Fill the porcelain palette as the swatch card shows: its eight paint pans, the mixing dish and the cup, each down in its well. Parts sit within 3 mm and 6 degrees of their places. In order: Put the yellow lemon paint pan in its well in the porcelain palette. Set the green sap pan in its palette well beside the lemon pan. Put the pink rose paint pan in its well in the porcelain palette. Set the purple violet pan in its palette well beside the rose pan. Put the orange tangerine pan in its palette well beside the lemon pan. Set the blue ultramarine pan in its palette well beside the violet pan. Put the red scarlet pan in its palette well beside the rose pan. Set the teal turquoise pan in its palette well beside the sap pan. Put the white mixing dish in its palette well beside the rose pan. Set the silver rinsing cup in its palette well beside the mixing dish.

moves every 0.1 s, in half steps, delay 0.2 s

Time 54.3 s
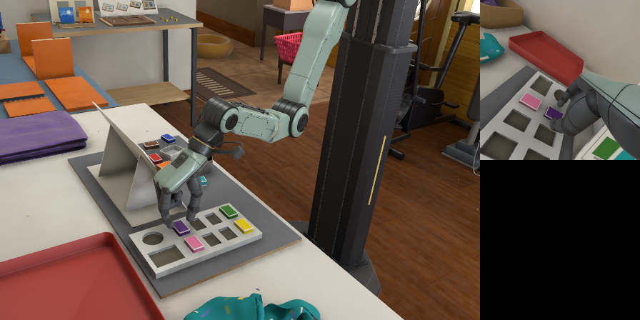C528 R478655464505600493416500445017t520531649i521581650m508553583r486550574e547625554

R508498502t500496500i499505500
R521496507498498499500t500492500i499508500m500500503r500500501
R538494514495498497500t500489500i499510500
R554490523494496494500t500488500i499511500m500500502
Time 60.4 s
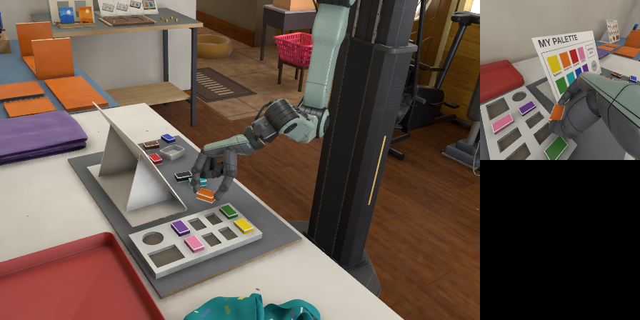C528 R494649485474584452412500547025t520526648i520586650m508554576r486551568e569635577

R540508437501538498500
R539512439501534498500
R535516446501530498500
R527518460501524498500
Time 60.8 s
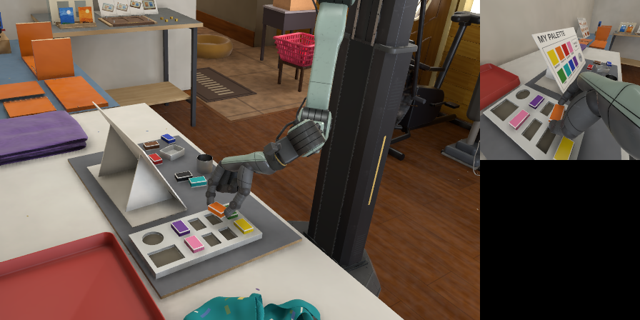C528 R503650471461584461430500571025t520526648i520586650m508554576r486551568e568630557

R518520471501518498500
R510518483498510499500
R504510493
R501504498501500498500t500512498i502487497r500501499
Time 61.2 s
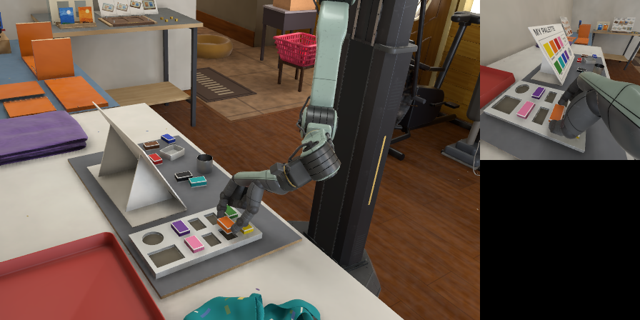C528 R508655463455584469443499582025t520526648i520586650m508554576r486551568e568623542

hold
hold
hold
R501502503
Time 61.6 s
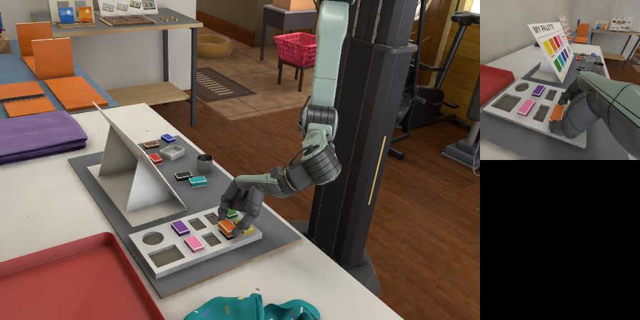C528 R508655463455584470444500583025t519526649i520585650m508554576r486552567e568622541

R501506503
R502510501
R500510500
R500510500
R499508502
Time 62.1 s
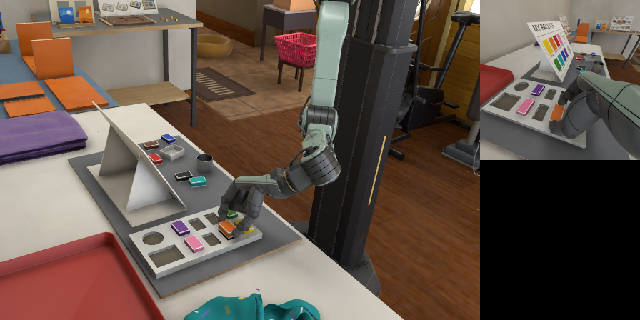C528 R508657463455584469443500582025t519526649i520585650m508554576r486552567e568623541

hold
R500502500
hold
hold
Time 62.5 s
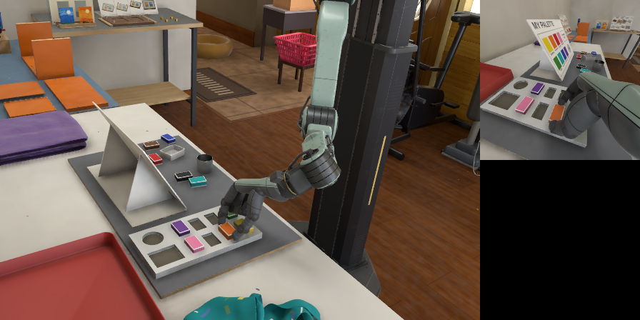C528 R508658463455584469443500582025t520525649i520585650m508554576r486552567e568623542

Rt500506499i501494499
Rt500499500i500499500
Ri500501500
Rt500499500
Rt499499500i500501500
Rt499498500
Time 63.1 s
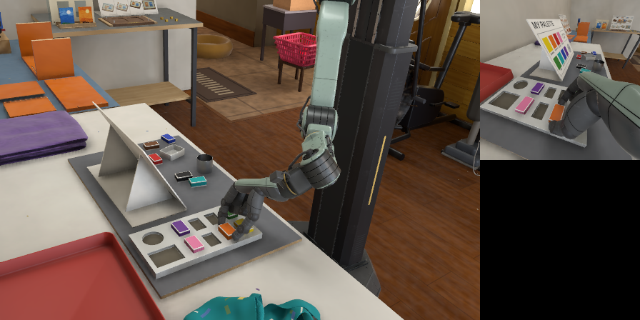C528 R508658463455584469443500582027t520524649i520587650m508554576r486552567e568623542

Rt499494500i500504500m500500501r500500501
Rt499489500i500509500m500499506r500498505
Rt499485500i500512500m500500507r500499506
Rt499486500i500508500m500500507r500499506
